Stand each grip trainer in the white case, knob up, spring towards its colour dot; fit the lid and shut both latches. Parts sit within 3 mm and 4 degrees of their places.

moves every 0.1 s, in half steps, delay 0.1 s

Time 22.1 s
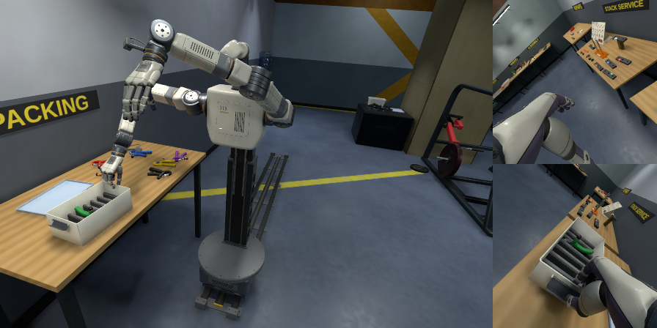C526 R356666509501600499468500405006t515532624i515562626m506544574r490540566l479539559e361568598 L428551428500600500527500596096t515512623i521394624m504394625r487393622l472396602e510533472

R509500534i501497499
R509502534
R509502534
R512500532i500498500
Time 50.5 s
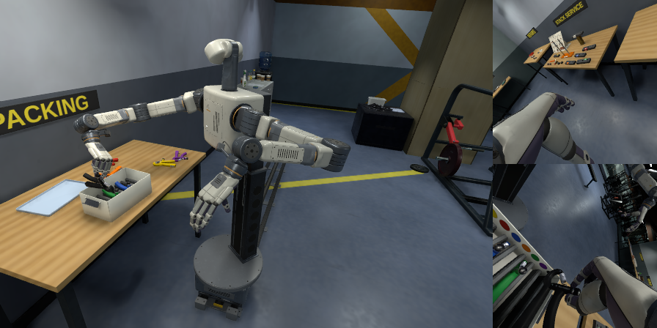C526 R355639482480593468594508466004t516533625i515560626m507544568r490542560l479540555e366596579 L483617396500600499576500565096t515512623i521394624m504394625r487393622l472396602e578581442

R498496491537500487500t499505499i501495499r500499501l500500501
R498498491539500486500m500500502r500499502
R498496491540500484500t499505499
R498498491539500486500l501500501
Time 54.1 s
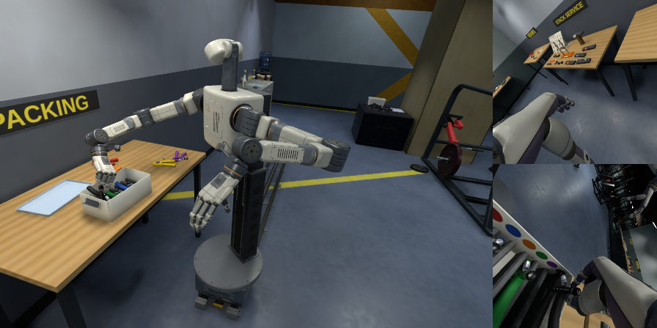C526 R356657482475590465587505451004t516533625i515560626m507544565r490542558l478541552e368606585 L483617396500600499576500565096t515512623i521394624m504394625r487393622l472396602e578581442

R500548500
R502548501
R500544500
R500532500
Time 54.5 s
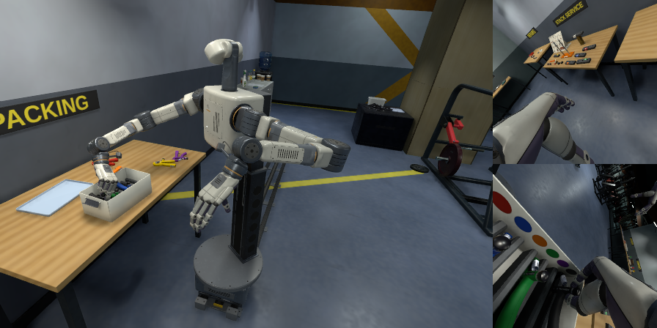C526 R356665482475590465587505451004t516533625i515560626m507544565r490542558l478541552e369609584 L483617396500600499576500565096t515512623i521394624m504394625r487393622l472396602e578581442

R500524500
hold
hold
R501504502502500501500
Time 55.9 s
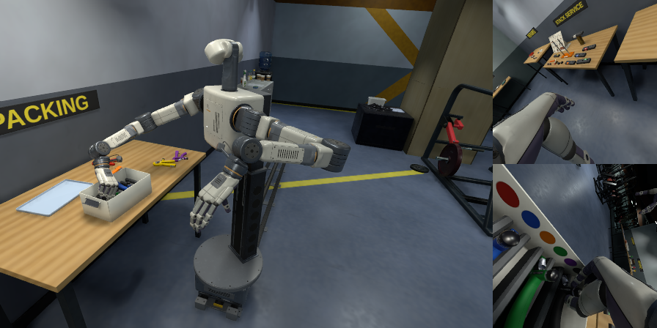C526 R355670482474590465587506451008t516530625i515563627m507544565r490542558l478541552e371611584 L483617396500600499576500565096t515512623i521394624m504394625r487393622l472396602e578581442

Rt499500500i500502499m500498504r500500504l501498505
Ri500499500m500498504r500498505
R500486500m500500502l500500502
R501464498m500500502r500499503l500500502
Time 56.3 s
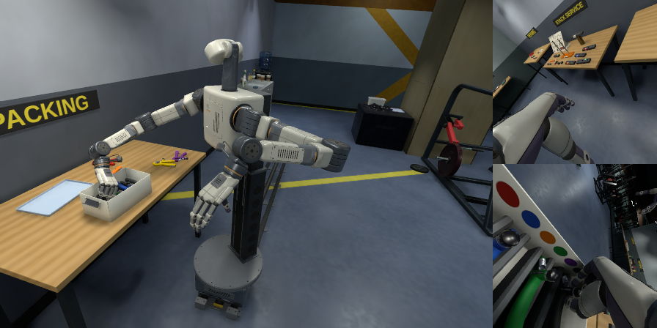C526 R356669482474590465587506451010t515529625i515566626m507542571r490541564l479540557e370611584 L483617396500600499576500565096t515512623i521394624m504394625r487393622l472396602e578581442

R493444502501504498500m499500502r500500502
R481434509503512497500m499500502e484460514
R468440524505522495500m500501502e485462525
R457456542510532494500e488466536
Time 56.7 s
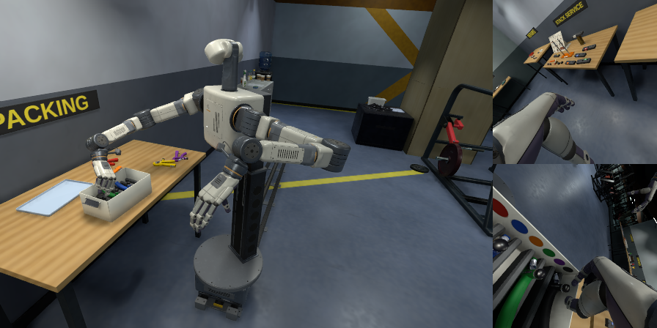C526 R353659483474591468585506447010t515529625i515566626m506542572r490541566l478539559e369607585 L483617396500600499576500565096t515512623i521394624m504394625r487393622l472396602e578581442

R457474559511536491500t500496500i500503500m500501501l500500501e493476548
R458482569511540491500m500501501
R467486574509540490500t500496500
R474490578509540490500
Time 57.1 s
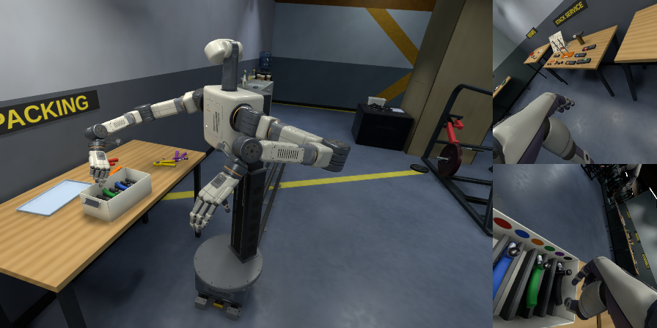C526 R344654497473595482567506426016t515525625i515568626m507543574r490541566l478539560e367600597 L483617396500600499576500565096t515512623i521394624m504394625r487393622l472396602e578581442

R480494580508540488500
R484498581508540488500
R486500581508540488500
R490500582506538487500
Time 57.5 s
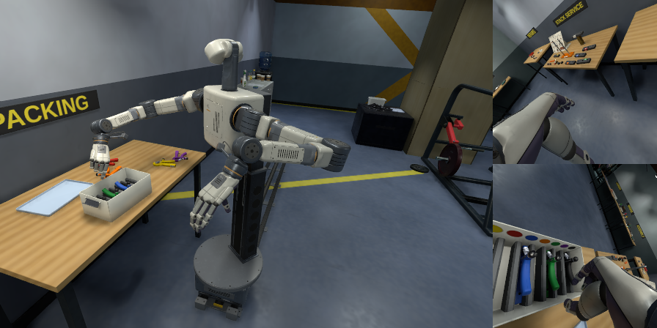C526 R341653513477597494545505411017t515524625i515569626m507543574r490541566l478539560e369598611 L483617396500600499576500565096t515512623i521394624m504394625r487393622l472396602e578581442

R492500583504538487500e518476569
R493502583504540485500
R497504584504540485500
R499506585504540487500
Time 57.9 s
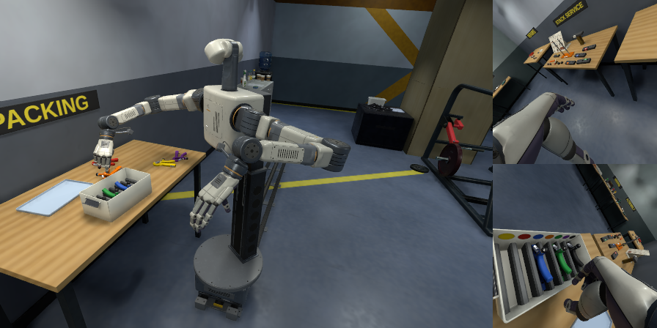C526 R340653527485599501524505403017t515524625i515569626m507543574r490541566l478539560e372594621 L483617396500600499576500565096t515512623i521394624m504394625r487393622l472396602e578581442

R500506583502540486500
R500506583500540485500
R504508582498540485500
R506510585497538487500
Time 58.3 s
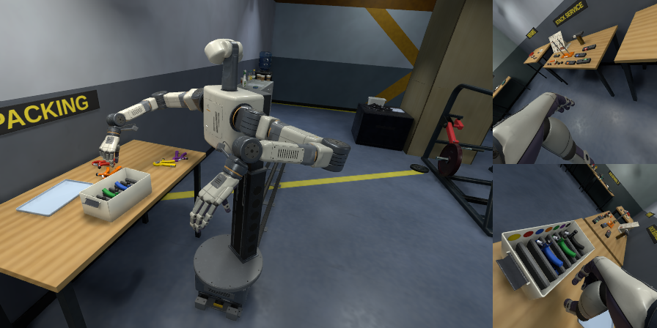C526 R340654544495600504497504400017t515524625i515569626m507543574r490541566l478539560e378590634 L483617396500600499576500565096t515512623i521394624m504394625r487393622l472396602e578581442

R507510585497538487500
R507510585498540485500
R510510584496540484500
R510512584496540486500
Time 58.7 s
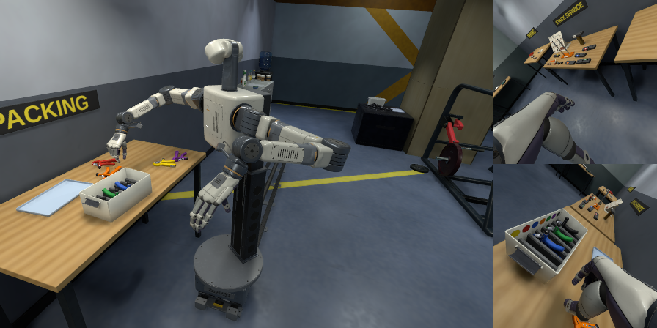C526 R342656560506600502472504404017t515524625i515569626m507543574r490541566l478539560e386584646 L483617396500600499576500565096t515512623i521394624m504394625r487393622l472396602e578581442

R514514585495540488500
R514514583493538488500
R516514583493538490500
R518514584491540489500
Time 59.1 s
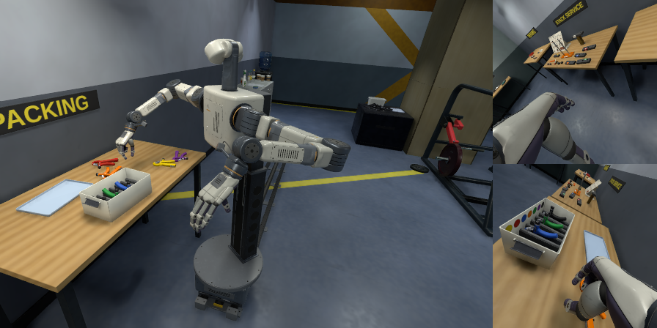C526 R345659576514599495448504415017t515524625i515569626m507543574r490541566l478539560e395576655 L483617396500600499576500565096t515512623i521394624m504394625r487393622l472396602e578581442

R520516584491540489500
R521516583491540489500
R523518583490538491500e545470523
R527518582490540493500e551476525
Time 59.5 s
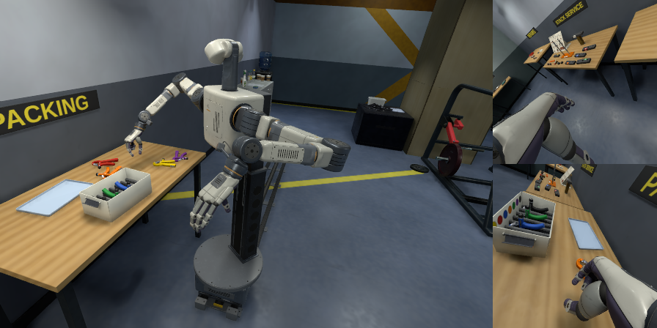C526 R349662594519597483425503434017t515524625i515569626m507543574r490541566l478539560e406566662 L483617396500600499576500565096t515512623i521394624m504394625r487393622l472396602e578581442

R529518581488540492500
R532520579488540492500
R532520579487538494500
R536522581487540494500
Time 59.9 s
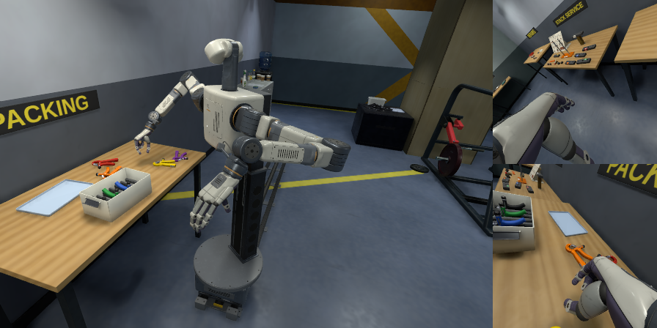C526 R354665607517594472412502453017t515524625i515569626m507543574r490541566l478539560e415564666 L483617396500600499576500565096t515512623i521394624m504394625r487393622l472396602e578581442

R541524576487540496500
R547526571487540496500e601536526
R552528566487538496500e611548520
R557530564486538498500e613548513 Le498508499
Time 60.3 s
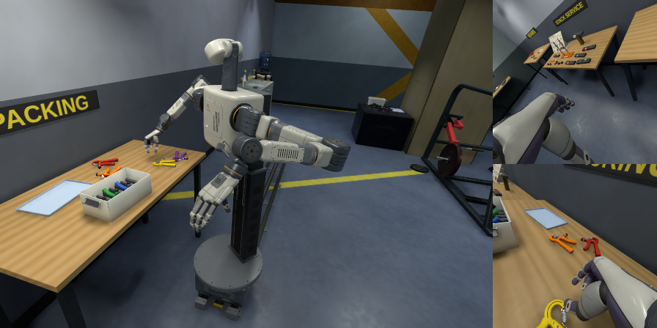C526 R362670621510591460402502478017t515524625i515569626m507543574r490541566l478539560e432569671 L483616396500600499576500565096t515512623i521394624m504394625r487393622l472396602e578581442

R556528553488536499500e605540504
R549524539490530499500e588534497 Le502496501
R535518522494522500500e561522496
R518508511e528508497
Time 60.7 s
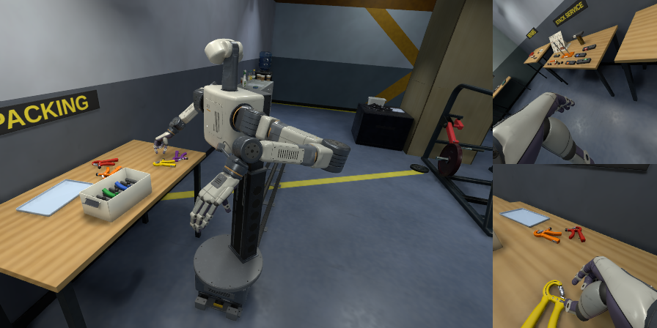C526 R372675631500587451400501502017t515524625i515569626m507543574r490541566l478539560e455579673 L483617396500600499576500565096t515512623i521394624m504394625r487393622l472396602e578581442

hold
hold
hold
R500520500498498499500t500502500i500498500
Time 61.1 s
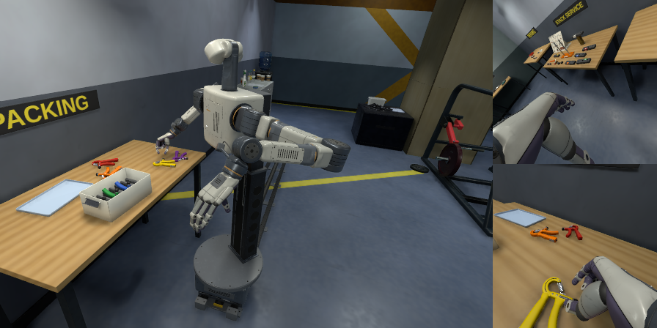C526 R373675631499587451400501503017t515524625i515569626m507543574r490541566l478539560e456579673 L483617396500600499576500565096t515512623i521394624m504394625r487393622l472396602e578581442

R502542501498496499500
R502560501t500502500
R501560502500496500500
R500548500
